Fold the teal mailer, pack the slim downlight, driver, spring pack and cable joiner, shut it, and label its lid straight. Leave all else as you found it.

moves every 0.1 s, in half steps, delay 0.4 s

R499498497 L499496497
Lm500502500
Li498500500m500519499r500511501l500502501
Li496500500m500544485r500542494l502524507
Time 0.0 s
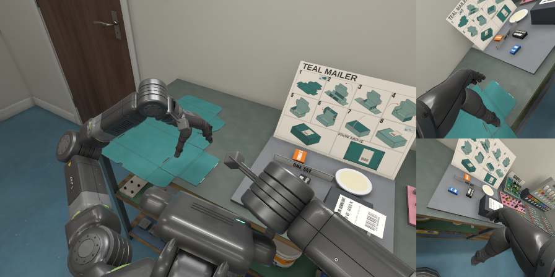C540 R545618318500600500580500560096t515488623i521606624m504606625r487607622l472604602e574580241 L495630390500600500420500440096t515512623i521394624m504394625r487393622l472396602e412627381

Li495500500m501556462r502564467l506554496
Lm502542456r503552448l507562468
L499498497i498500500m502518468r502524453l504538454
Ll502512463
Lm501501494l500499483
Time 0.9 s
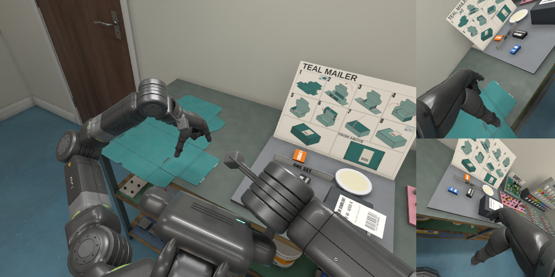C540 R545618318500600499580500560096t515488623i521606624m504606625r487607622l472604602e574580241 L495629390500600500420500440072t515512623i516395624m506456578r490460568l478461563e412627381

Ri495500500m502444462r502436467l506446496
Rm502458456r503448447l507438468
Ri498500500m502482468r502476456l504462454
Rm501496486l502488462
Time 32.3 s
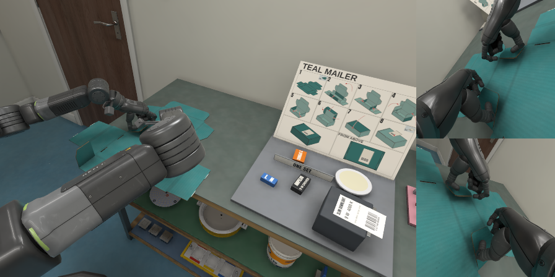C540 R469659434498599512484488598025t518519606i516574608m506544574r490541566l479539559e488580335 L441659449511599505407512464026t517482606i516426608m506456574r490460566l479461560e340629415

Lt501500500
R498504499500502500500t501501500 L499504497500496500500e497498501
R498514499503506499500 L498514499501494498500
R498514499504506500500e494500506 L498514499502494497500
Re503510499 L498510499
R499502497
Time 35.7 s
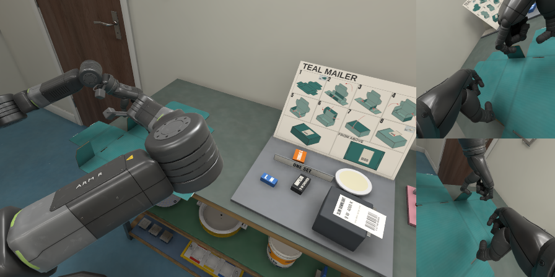C540 R458638414500599517497483599024t516519606i516574608m506544574r490541566l479539559e495569318 L439641447511599504405511471025t517481606i516426608m506456574r490460566l479461560e340621418

R391528437507510500500e469526579 L466488471498544511500i500499500e498484503
R417520452507508500500 L475488476498534508500
R457510474
hold
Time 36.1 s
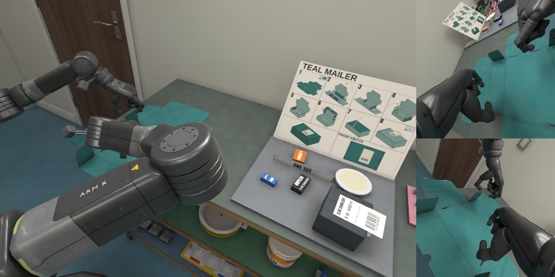C540 R439639396502598521507479598024t516519606i516574608m506544574r490541566l479539559e497571315 L432637441504600501400504501025t517481606i516426608m506456574r490460566l479461560e338618420

L502498497500500500500
hold
hold
hold
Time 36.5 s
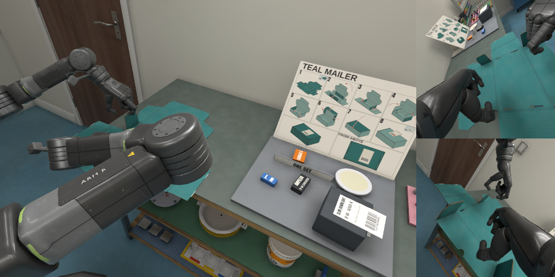C540 R426643389503597525511475596024t516519606i516574608m506544574r490541566l479539559e492575327 L428636438500600500402500520026t517481606i516425608m506456574r490460566l479461560e337616421

B498496503
B495489510
L500496496 B494484514
B495487511
hold
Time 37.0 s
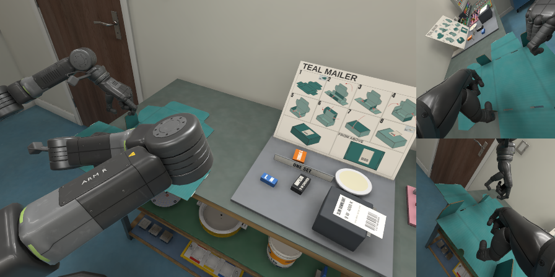C540 R426643389503597525511475596024t516519606i516574608m506544574r490541566l479539559e492575327 L428636437500600500402500520026t517481606i516425608m506456574r490460566l479461560e337616421

hold
hold
hold
R500496496
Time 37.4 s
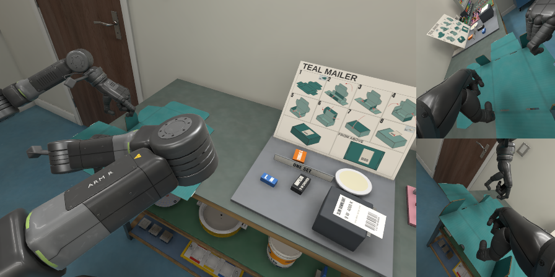C540 R427643385502597525508475597024t516519606i516574608m506544574r490541566l479539559e495575327 L427636434500600500401500517026t517481606i516425608m506456574r490460566l479461560e337616415

hold
hold
hold
hold
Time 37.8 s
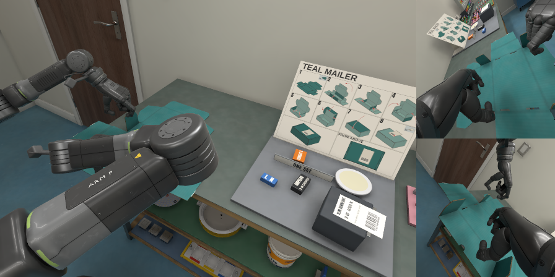C540 R426643386502597524508476597024t516519606i516574608m506544574r490541566l479539559e495575327 L427636435500600499401500517026t517481606i516425608m506456574r490460566l479461560e337616415

hold
hold
Lt500500502i500499503m500501502
Lt502505510i500492511m499499514
Lt501515516i503480516m499489534
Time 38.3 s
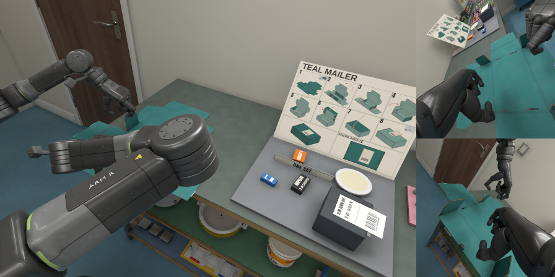C540 R427643386502597525508475597024t516519606i516574608m506544574r490541566l479539559e495575327 L427636435500600500401500517026t517481606i516425608m506456574r490460566l479461560e337616415

Lt500525515i503474513m499458547
Lt498526507i505479505m501445535
Lt498517501i503491500m501450516
Lt498507499i504497499m501472502
Li503499500
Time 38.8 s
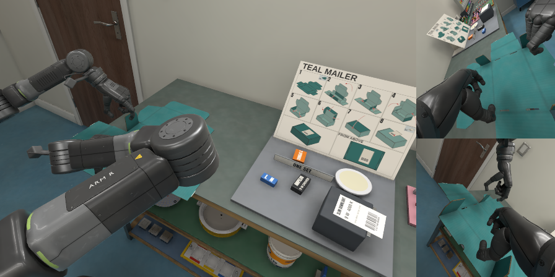C540 R427643386502597525508475597024t516519606i516574608m506544574r490541566l479539559e495575327 L427636435500600500401500517045t518490619i517410622m505452599r490460566l479461560e337616415

hold
Rt500499502i500502502m500500502
Rt501494510i500509511m499501514
Rt503484516i501521516m499511534
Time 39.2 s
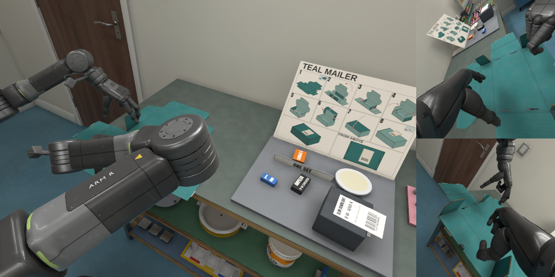C540 R427643386502597525508475597024t516519606i516574608m506544574r490541566l479539559e495575327 L427636435500600500401500517096t516512623i522395625m506396625r490460566l479461560e337616415

Rt499474515i505526513m499542547
Rt500476508i506518506m501555536
Rt498484501i505509500m501549517
Rt498493498i503503499m501528502
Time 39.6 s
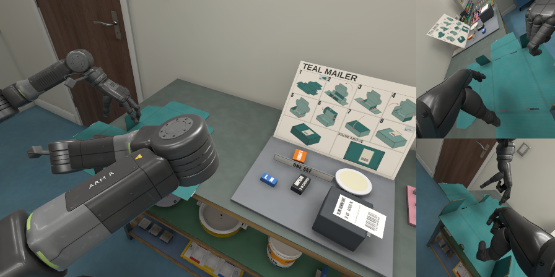C540 R427643386502597525508475597031t517516613i516580616m506543582r490541566l479539559e495575327 L427636435500600500401500517096t515512623i524394624m506394625r490460566l479461560e337616415

hold
hold
Ri501501500
hold
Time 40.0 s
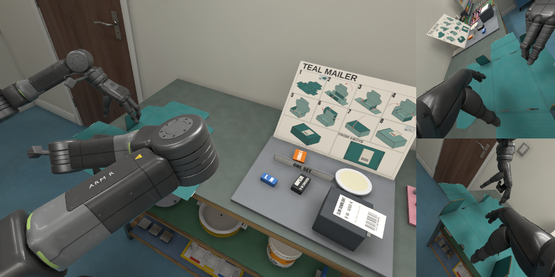C540 R427643386502597525508475597096t517490624i522604625m506599626r490541566l479539559e495575327 L427636435500600500401500517096t515512623i524394624m506394625r490460566l479461560e337616415

hold
R499502497t500503501i500499500 L503502495m500501500
R498516496t500511502i500494501m500494500 L519520476508510498500t500495501i500506501m500506500
R497534493t500516502i500489501m500489500 L536540456514518497500t500489501i500511501m500511500
R497546493t500514501i500486501m500488500 L544556450516522496500t500493502i500504501m500505500
R497548493503500499500t500510500i500487500m500488500e498538515 L542560453516520496500t500480502i500509501m500510500r500499498l500500498
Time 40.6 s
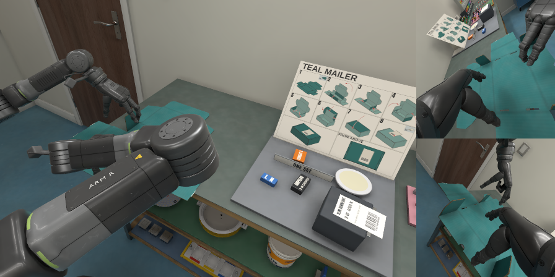C540 R427643386502597525508475597096t515487623i524606624m506606625r490541566l479539559e495575327 L427636435500600500401500517096t515512623i524394624m506394625r490460566l479461560e337616415

R496548495t500507499i500490500m500488500e495538516 L531568463514516497500t500497500i500503500m500503500r500499500l500500499
R496546495t500508500i500495500m500494500r500500499e497538512 L519568476508510498500t500489501i500506501m500506500r500500499
R498548496503500499500t500502500i500499500m500499500r500499500e499544509 L507560488t500509498i500497499m500499500r500500501l500500501
R499544497507502500500t500503500i500499500m500499500e498546508 L502544497t500500499i500501500m500502500
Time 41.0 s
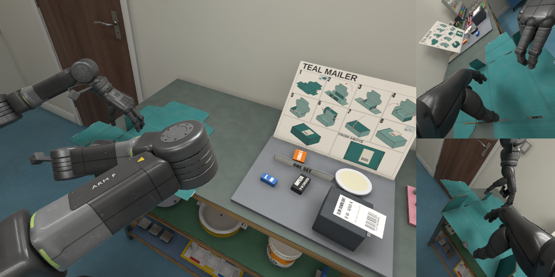C540 R426649385502597524508475597078t515502625i524595626m506596625r490541566l479539559e495580328 L433643428502600507404500526086t515503625i524403626m506403625r490460566l479461560e339620413

R503538502514502499500t501515499i499492500m500491499r500500498l500501499e501548503 L498534499t500488499i500507500m500508499r500500498l500500498
R507526509522500499500t500499500i500499500m500498500r500501500l500500501 L499526497t500502500i500499500m500499500r500500501l501500500
R512510512524500498500m500499500l500500501 L497528498t500506499i500498499m500496500r500500501
R515500514524500498500t499491500r500500501l500500501 L497534501t500508499l500500502
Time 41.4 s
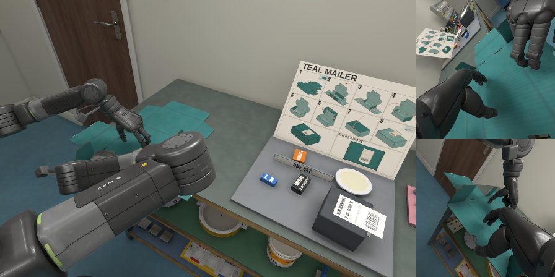C540 R426659385502596526508474596061t515510625i524586625m506587625r490540566l479539559e494588331 L438657423504599513406500534072t515495626i524407626m506408625r490460565l479461559e341627411

R513486513t500496500m500501501 Lt501508499l500500501
R506474506t500499500e503486495 L493534503i502495500
R501466505e504472498 Lt502507499
R503460507e502468497 Lt502508499i502493500
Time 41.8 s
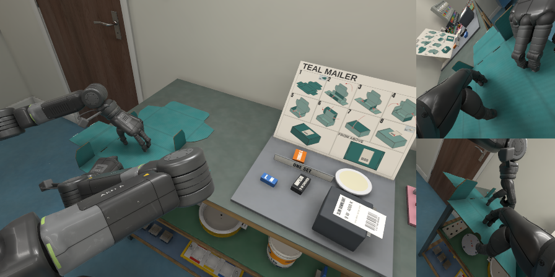C540 R426663386503592539508461592056t515513625i523583626m506583625r490541566l479539560e494597331 L438659423506599514406501534073t514496625i523408626m506408625r490460566l479461559e341628410

R506458510500500500500t499503500e504466493
R508456514e505462491 Li502493499
R510456518t499505500e506462490 Lt502505499i502493499
R514458523500500500500t499506499e504462489 Lt502504500i502492499
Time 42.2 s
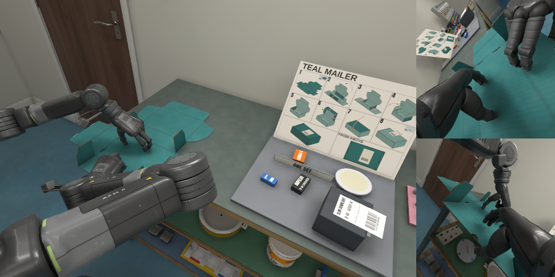C540 R428660388504589545507455589062t516507625i524584625m506584626r490540566l478539560e495596329 L439660423506599513406502534077t514499624i523409625m506406625r490460566l479461560e341629410

R516462528t498507499
R517466531t498507499
R518474529t498507500 Lt503503500
R518480529 Lt503501500
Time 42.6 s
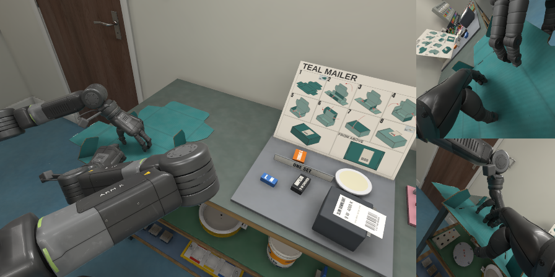C540 R429652390504589545508455589064t516506625i524585625m506584626r490540566l479539560e496590328 L438660423507599513406502534080t514502624i523408625m506406625r490460566l479461560e341629410

R518486529t498508500 Lt501496501i500503501m500502500
R517490526t498509500e500486496 Lt501489501i499507501m500505500r500500497l500500498
Rt498510500 Lt501483502i499510502m500507500l501500497
R507498509 Lr500500497
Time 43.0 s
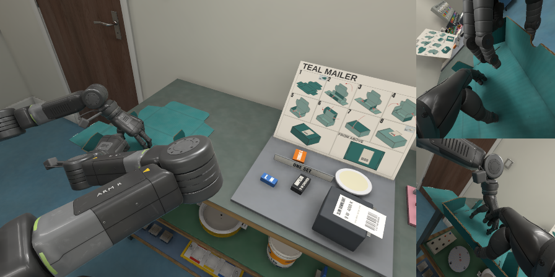C540 R432646395504589545508454589063t516506624i524585625m506584626r490540566l479539560e497584325 L438660423506599513406501534085t514504624i524402625m506406625r490460566l479461560e341629410

Rt497510500 Lt502485501i500510501m500502500r500500497l501499497
Rt498510500 Lt502488501i500509501m500499500r500500497
Lt502490501m500497500r500500497l500500498
R502500504 Lt502491501i500508501r500500497l500500498
